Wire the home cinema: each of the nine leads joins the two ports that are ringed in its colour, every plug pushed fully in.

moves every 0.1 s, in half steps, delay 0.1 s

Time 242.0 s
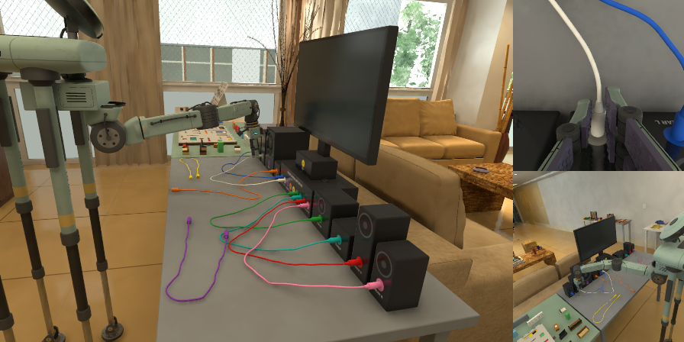C518 R502609649517599503477501597013e450550567

R506500501
R490500497
R474500494
R454500491
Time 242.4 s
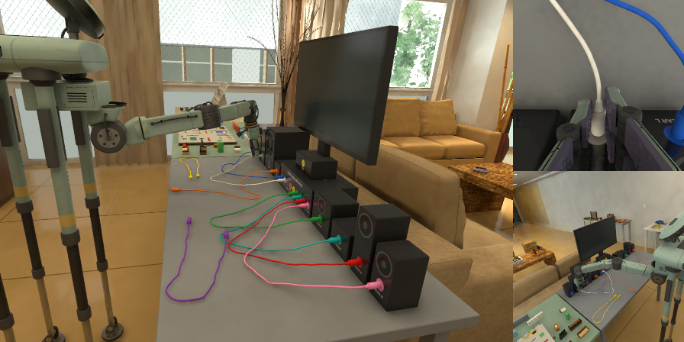C518 R501609649520598505477500597013e453549562

R435502487e514482464
R429508482e515480458
R422508479e513482456
R426494481e509480467
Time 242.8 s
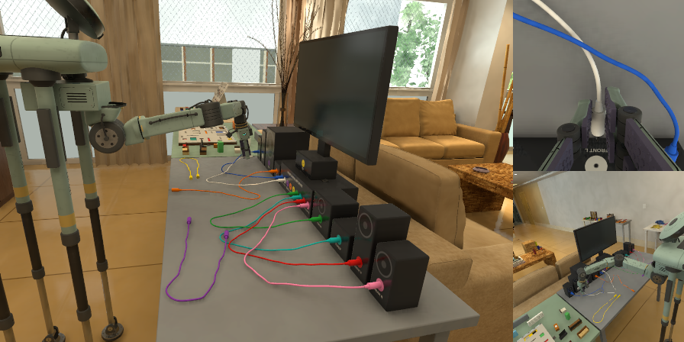C518 R486610645520598505477500597013e456545554

R453454489e500470483
R485414496e491458494
R514400502500498503500e486460508
R533408509e483468521
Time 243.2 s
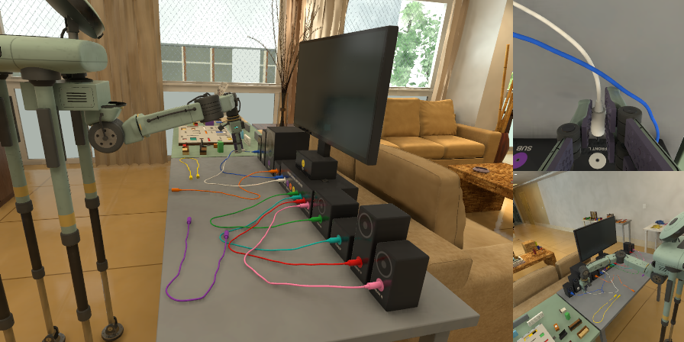C518 R480598644519598505477500597013e456539551

R564450514500496503500e485494538
R581498519498496504500e483522553
R569540515500496503500e491534543
R540562509
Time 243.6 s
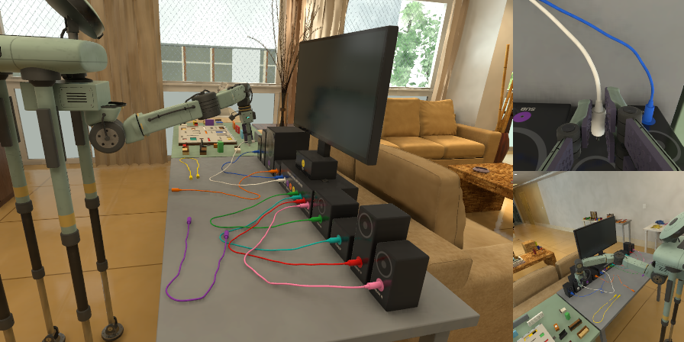C518 R494590647515599504475500597013e452538559

R517570503
R506570501
R497558500
R493540497
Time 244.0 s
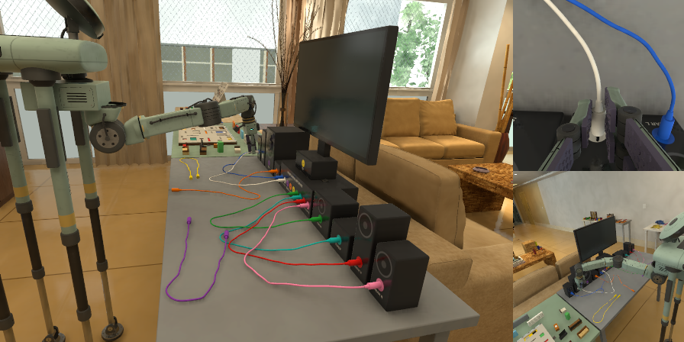C518 R497606647516599505474500596013e453547561

R494520499
hold
hold
hold
R508500501499502498500
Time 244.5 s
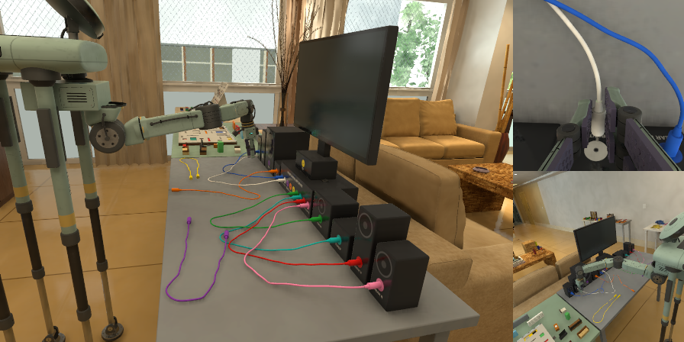C518 R497609647516599505474500596013e454549560

R517500503
R517502503502502499500
R512500504502502499500
R514500502
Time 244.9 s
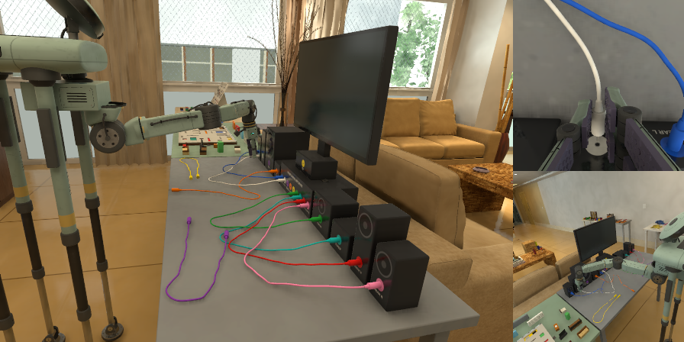C518 R500609648517598505475500597013e453549562

R512500504
R510500503
hold
hold
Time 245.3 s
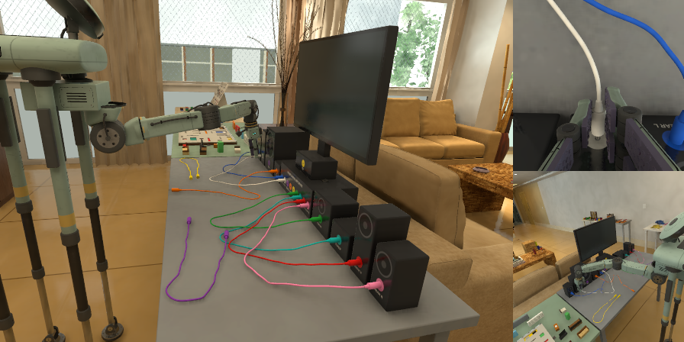C518 R501609648517598505475500597013e452550564

R500500500
R500500500499500498510
R500500500500500500500
hold
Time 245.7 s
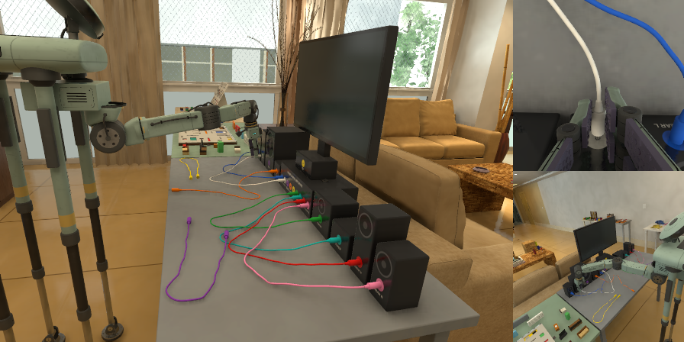C518 R501609648518598504475500597015e452550564

hold
hold
R496500501500502497500
R494500499499504496500
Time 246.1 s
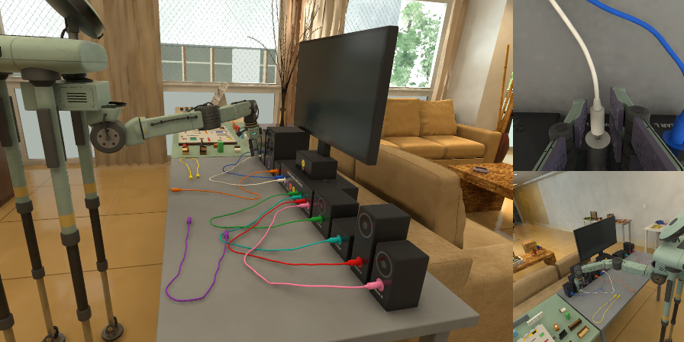C518 R501609648517598505475500597023e452550564

R497500500500502497500e501490494
hold
hold
hold
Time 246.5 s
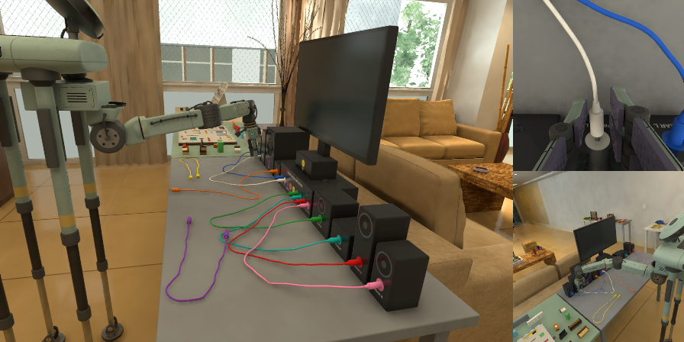C518 R501609648519598505477500597023e453548563

R500500500500502500478
hold
R500500500500500500500
hold
hold
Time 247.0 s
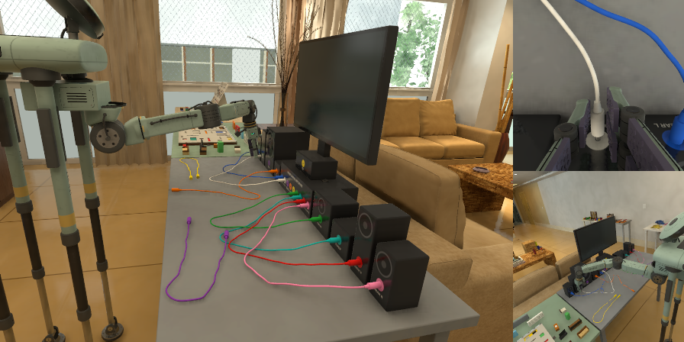C518 R501609648519598505477500597014e453549563

hold
hold
hold
hold
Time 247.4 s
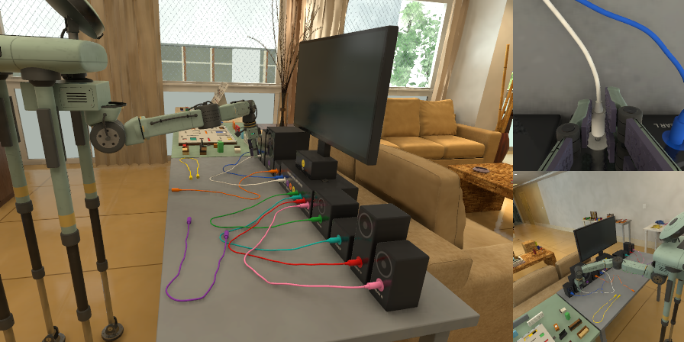C518 R501609648519598505477500597013e453549563

hold
R506500501
R511500502
R517500503
R522500504
R522500504
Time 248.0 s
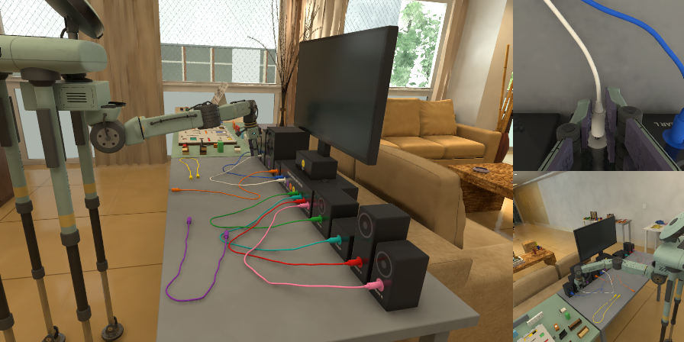C518 R501609649518598504477500597013e452549564

R528500505
hold
hold
hold
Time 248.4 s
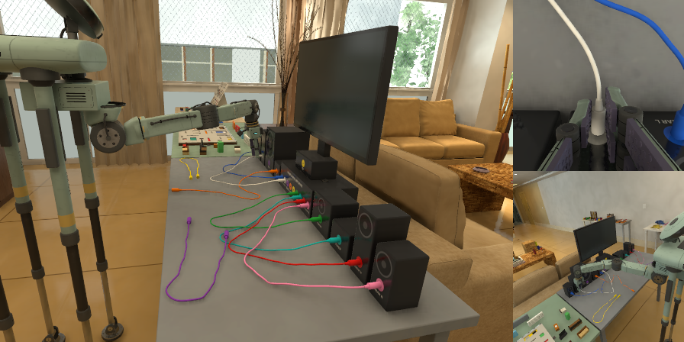C518 R503609649517599503477500597013e450550567

hold
R508500501
R502500499504500495510
R502500499502500496509
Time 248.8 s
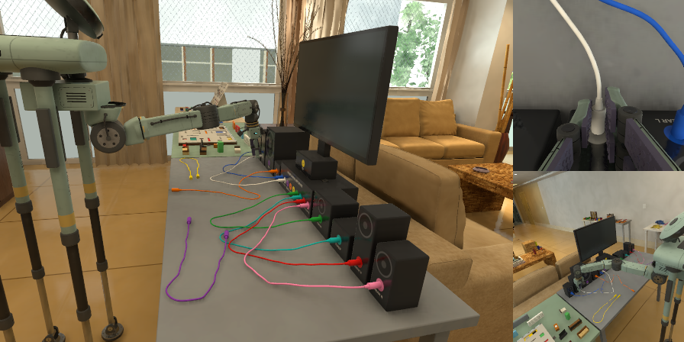C518 R503609649518598504477500597013e452550565

R500500500
hold
R497500500
R496500498
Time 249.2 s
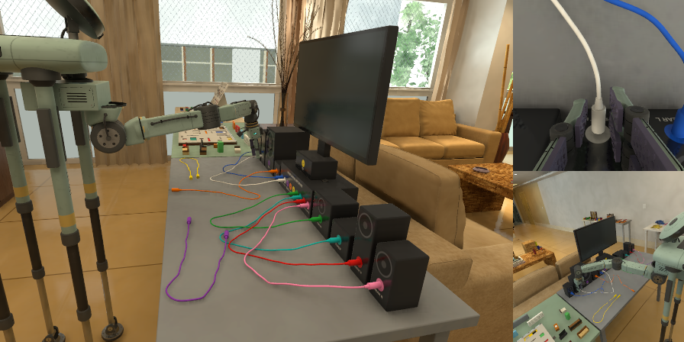C518 R503609649519598505477500597022e452550564

R493500497
hold
R496500501
hold
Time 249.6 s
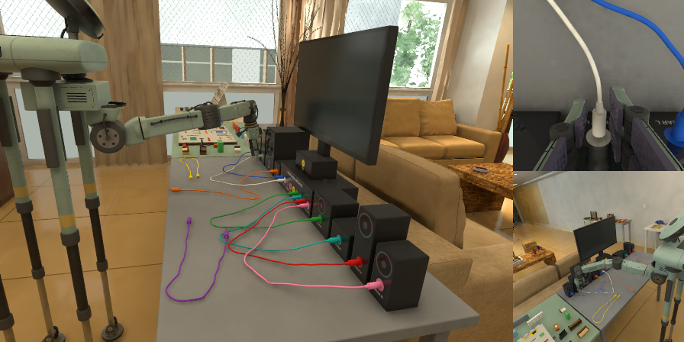C518 R502609648519598505477500597022e452549563

R500500500500500500478
hold
hold
hold
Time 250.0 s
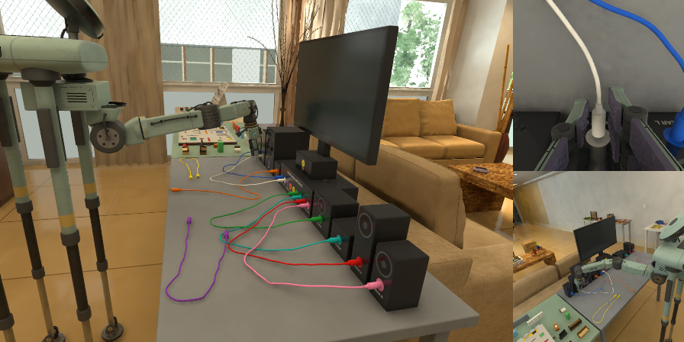C518 R502609648519598505477500597014e452549563

R500500500
hold
hold
hold
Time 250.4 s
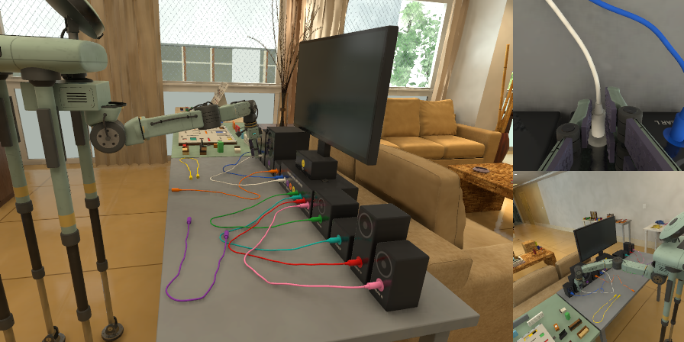C518 R502609649519598505477500597013e452549563

R506500501
R514500502
R519500503
R525500504
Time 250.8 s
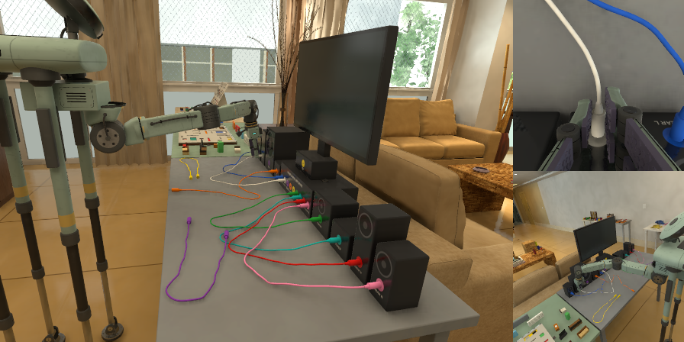C518 R502609649517598504477500597013e451550565

hold
hold
hold
hold
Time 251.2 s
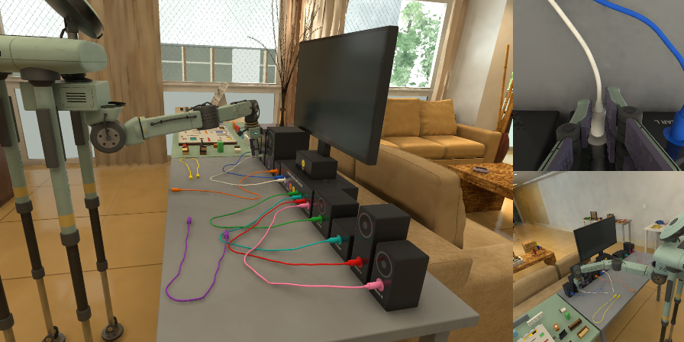C518 R503609649517598504477500597013e451550567

R510500500
R502500499501500494510
R499500498502500496509
hold
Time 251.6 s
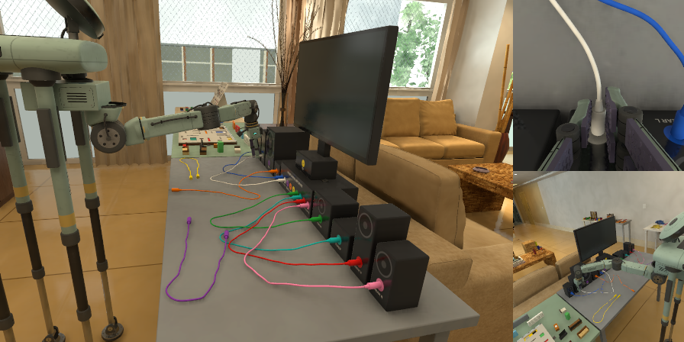C518 R503609649519598504477500597015e452550565

hold
hold
R497500500
hold
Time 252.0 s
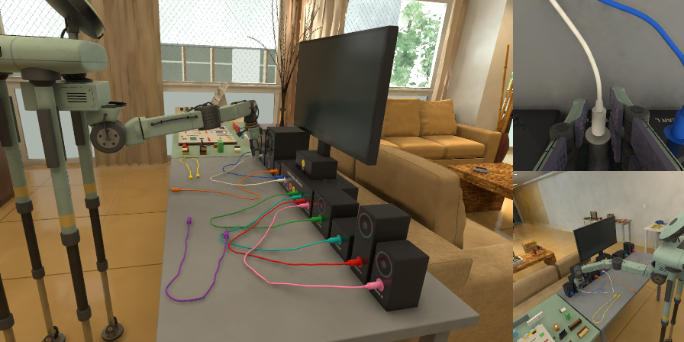C518 R502609649519598505477500597022e452550564

R497500500
hold
R500500500500500500478
hold
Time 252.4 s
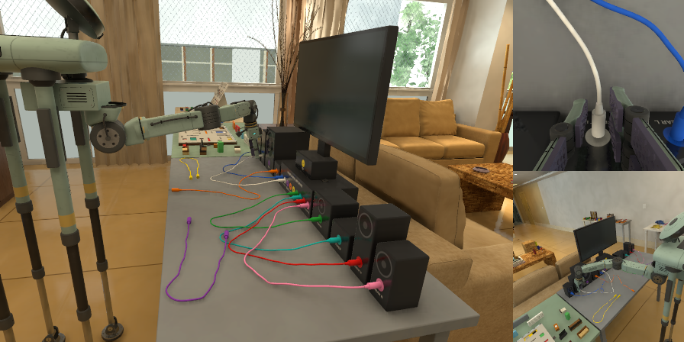C518 R502609649519598505477500597022e452550563

hold
hold
hold
hold
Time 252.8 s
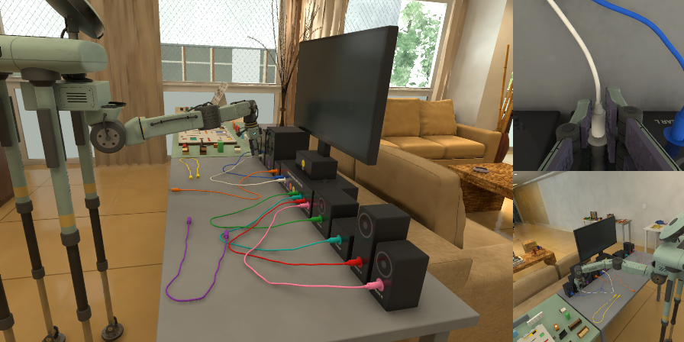C518 R502609649519598505477500597013e452550563

hold
hold
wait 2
R506500501
R512500504
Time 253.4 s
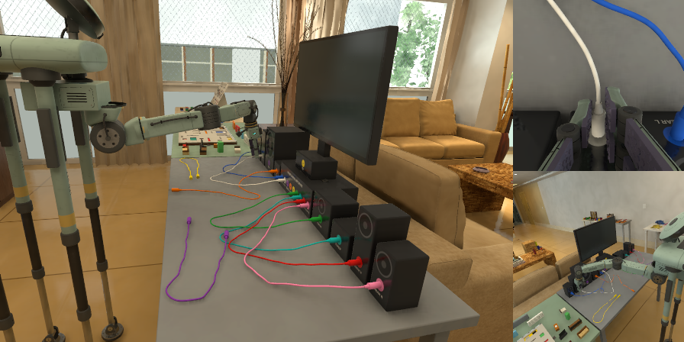C518 R502609649519598505477500597013e452550563

R518500505
R522500504
R522500504
hold
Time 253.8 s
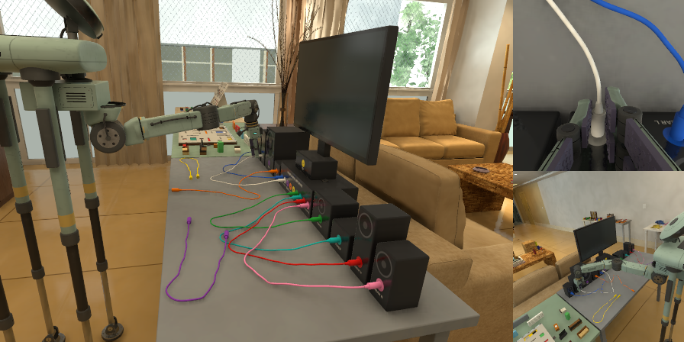C518 R502609649517598504477500597013e451551566

R519500503
hold
R517500503
R508500501e504490492
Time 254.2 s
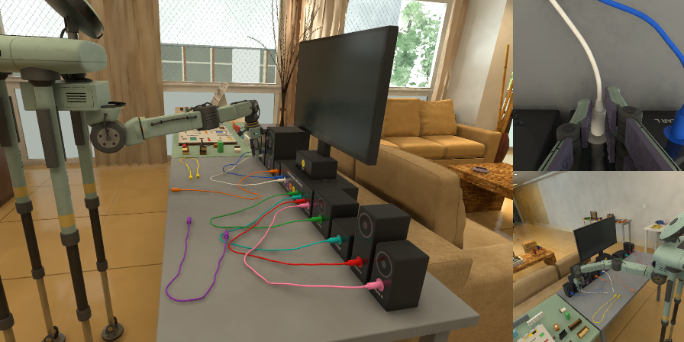C518 R503609649517598504477500597013e451551566

R502500499502500496510
R499500498
hold
hold
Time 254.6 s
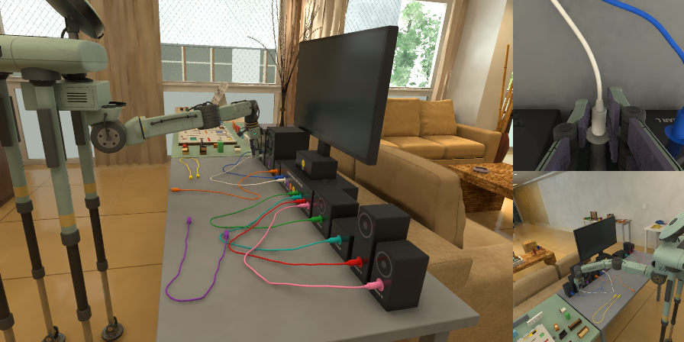C518 R503609649518598505477500597021e452549565

hold
R499500498
R496500498
hold
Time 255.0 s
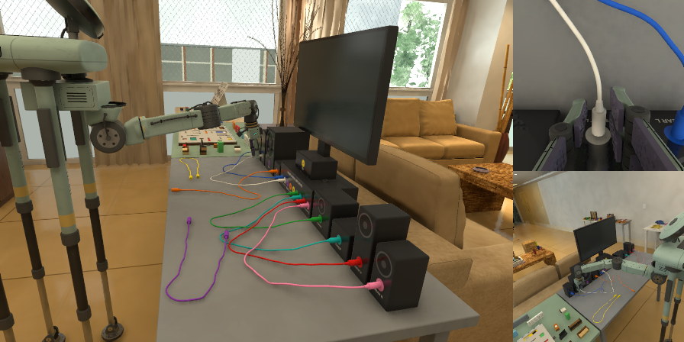C518 R502609649519598505477500597023e452549564

hold
hold
R498500501500500500477
hold
R500500500
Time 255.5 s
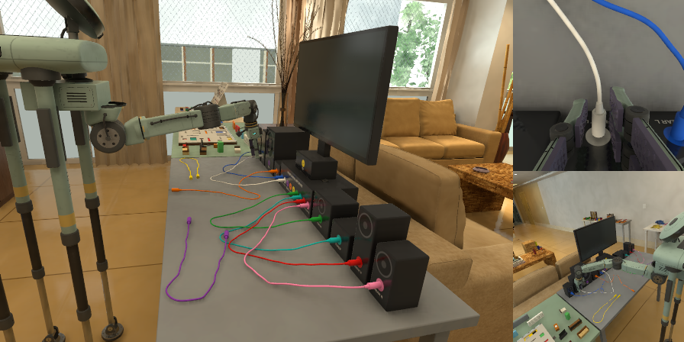C518 R502609649519598505477500597016e452549564

hold
hold
hold
hold
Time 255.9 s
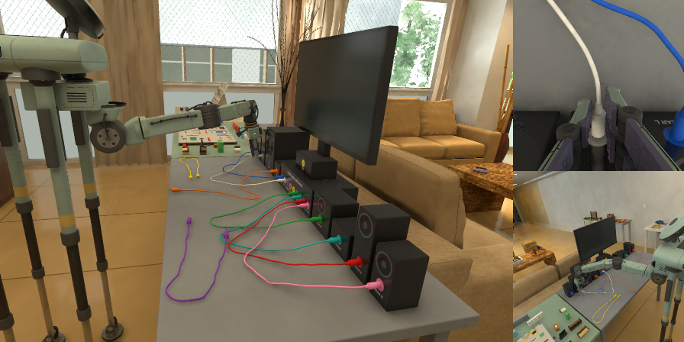C518 R502609649519598505477500597013e452549564

hold
R506500501
R512500504
R518500505
R522500504
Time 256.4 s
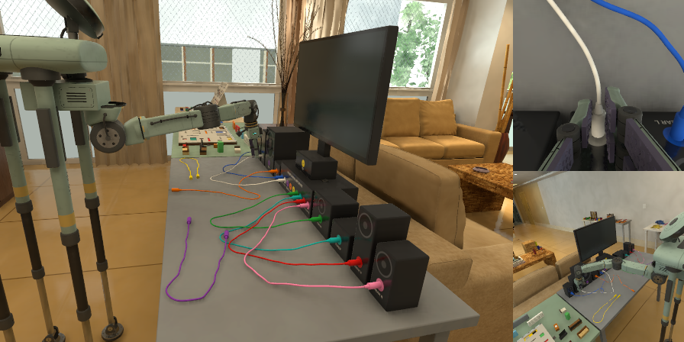C518 R502609649518598504477500597013e452550565

R522500504
hold
R519500503
hold
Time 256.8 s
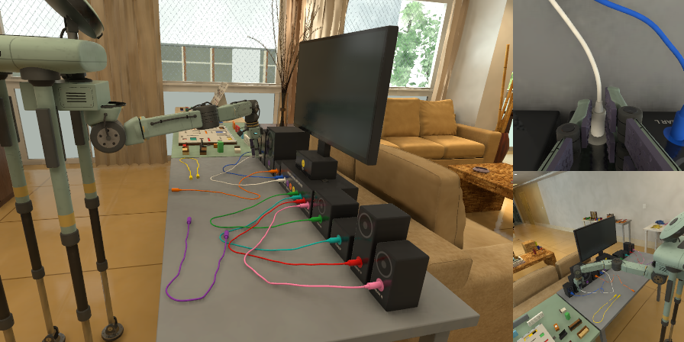C518 R503609649517599504477500597013e451550567

R516500501
R504500499
R490500497
R473500492
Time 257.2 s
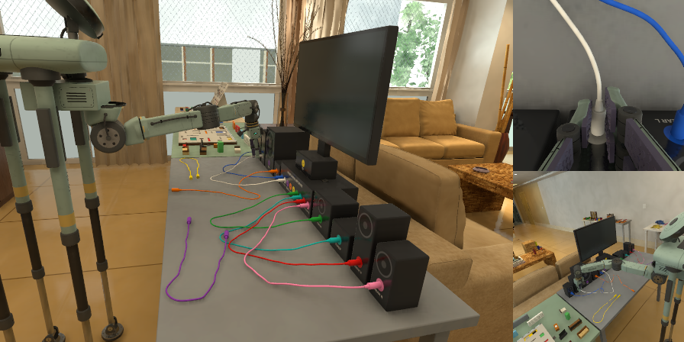C518 R503609649518598504477500597013e451550565

R453500489
R435504487e514482464
R427510483e514478461
R422508479
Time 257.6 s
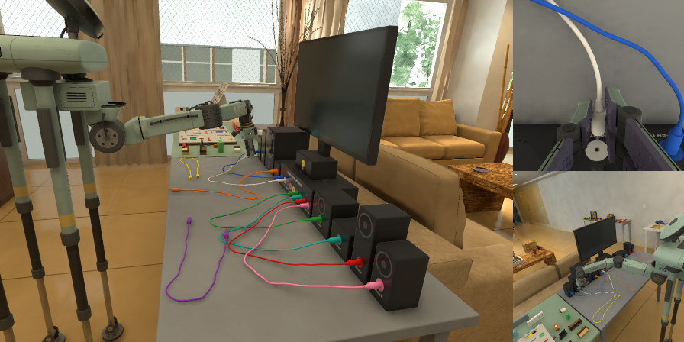C518 R492610647520598505477500597013e455546555

R429490482
R454452491
R486414498e490456500
R514398502e485454513
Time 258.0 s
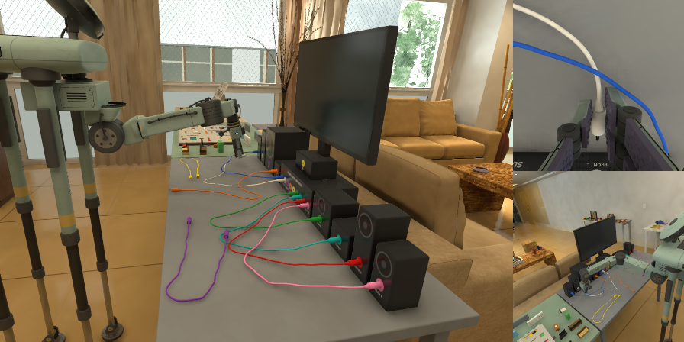C518 R480603644519598505477500597013e456540551

R535412508498498501500e483468521
R564454514500496503500e485494538
R583498520500494503500
R569538515500496503500
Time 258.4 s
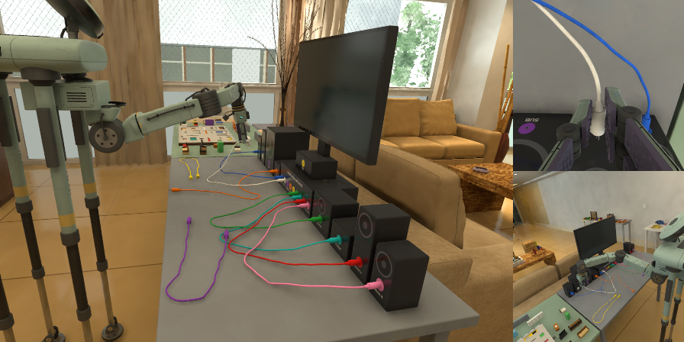C518 R490589646517598505475500597013e452538559

R541562510
R518572505
R506572501
R499558498e509520491
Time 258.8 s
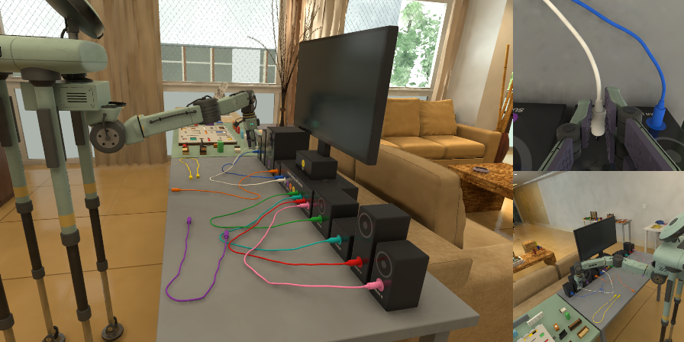C518 R497599648516599505474500597013e452545562

R493540497
R494518499
hold
hold
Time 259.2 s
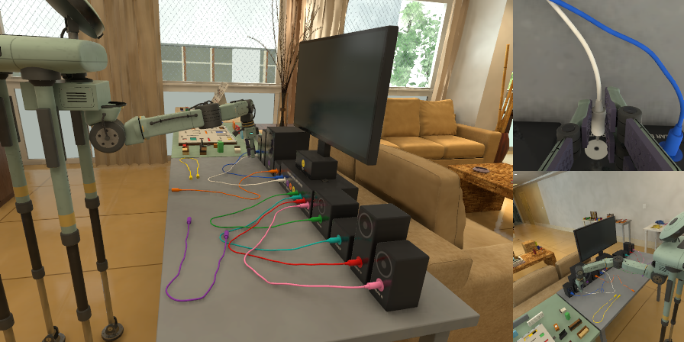C518 R497609647516599505474500597013e454548560

hold
R508500501
R517500503
R518500505500502500500
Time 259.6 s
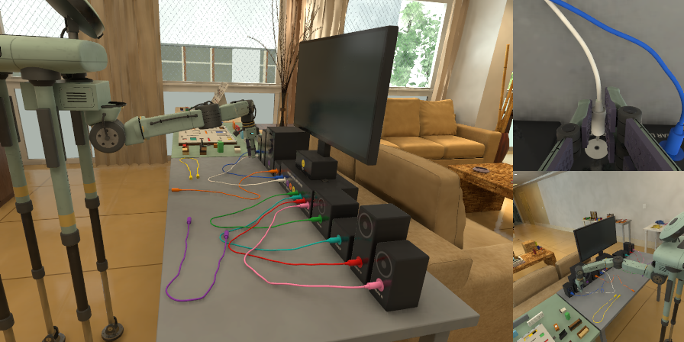C518 R498609647516599505474500597013e454548561

R515500504
R518500505
R521500505
R522500507
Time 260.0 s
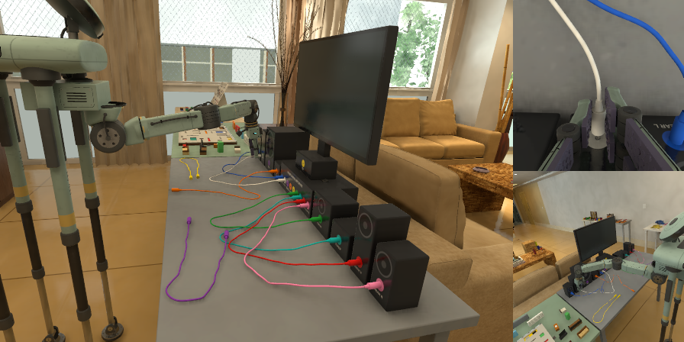C518 R502609648516599504475500597013e452550564

R525500507
R521500505
hold
hold
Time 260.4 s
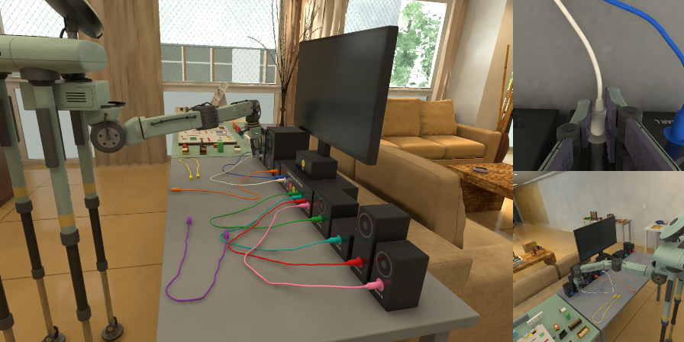C518 R503609649515599504475500597013e450551568

hold
R507500500500498497500
R499500498500498500510
R499500498500500500509
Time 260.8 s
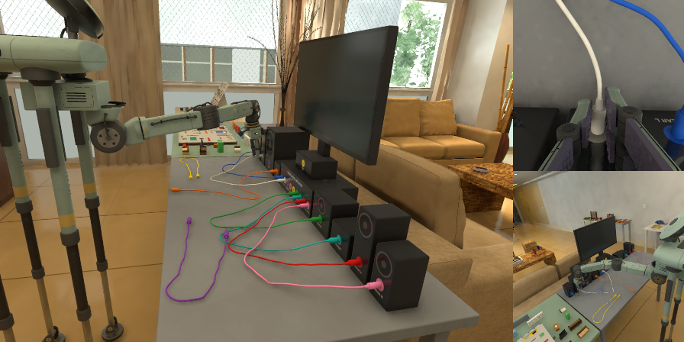C518 R503609649516599504475500597014e451550566

hold
hold
R497500500
R492500499
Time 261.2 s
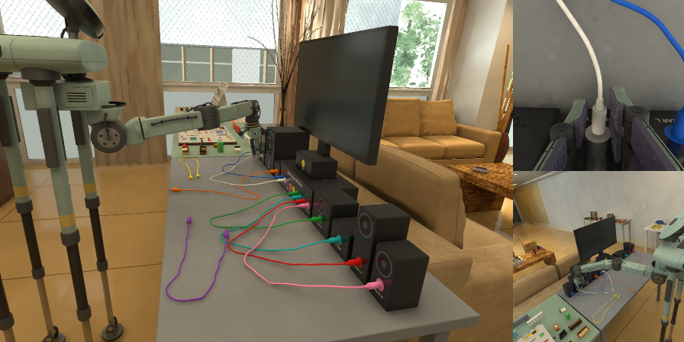C518 R503609649517598504475500597022e451550566

R486500498500500503500
R486500498
R487502499
R492500499
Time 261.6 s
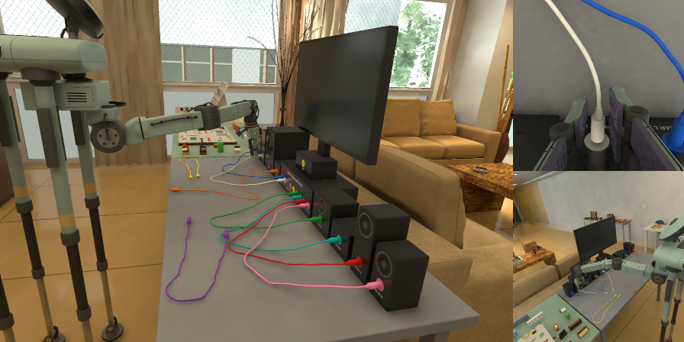C518 R500609648516599504475500597022e452550564

hold
R500500500
R500500500500500500478
hold
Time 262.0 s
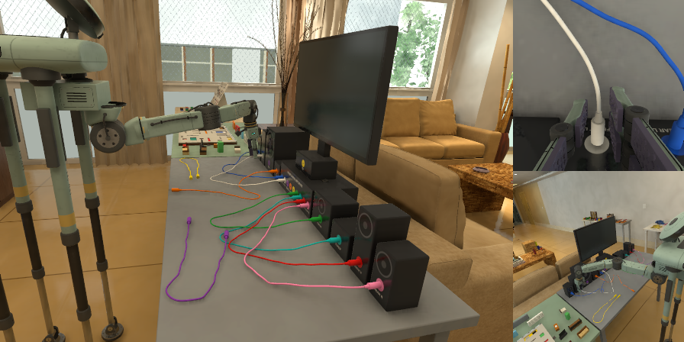C518 R500609648516599504475500597022e452550563

R500500500
hold
hold
hold
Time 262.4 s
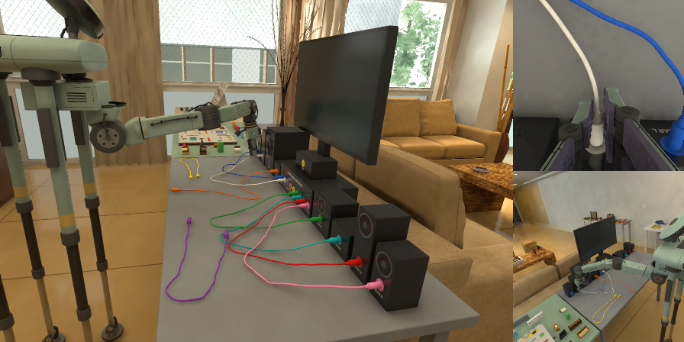C518 R500609648516599504475500597010e452550563

hold
hold
R506500501
R511500502
R517500503
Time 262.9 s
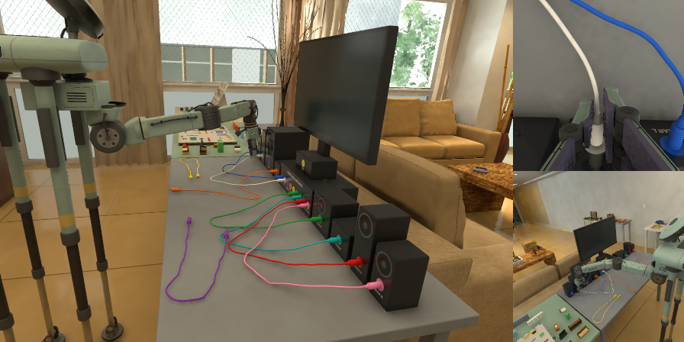C518 R500609648515599504475500597009e452550565

R521500502
R527502503
R531502503
hold
